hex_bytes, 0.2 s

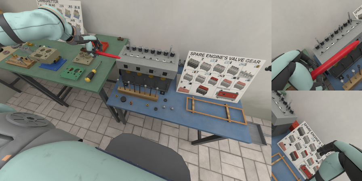R 448 271 207, 0 100 0, 13 0 99, 81, tips 13 -10 103, 18 89 104, 3 90 105. L -183 313 406, 20 98 -9, -34 -2 -94, 4, tips 15 -27 90, 15 -49 90, 5 -38 52. Base. Head 20 52. Camera 1389, -3 84 54, 100 3 0

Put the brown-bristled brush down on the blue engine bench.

80080080080080080000080080080080080080080080080087D80997E8028007F2FFF800800800800800800800800800800800800800800
